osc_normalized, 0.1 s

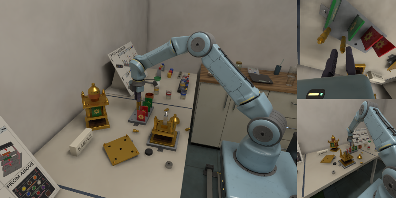R 634 -194 86, 0 0 -100, -70 71 0, 22. Base. Camera 347 724 590, 22 -86 -46, -96 -26 3

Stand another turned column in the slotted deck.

[0.000, -0.004, -0.037, 0.000, 0.000, 0.000, 0.43, 0.000, 0.000, 0.000]
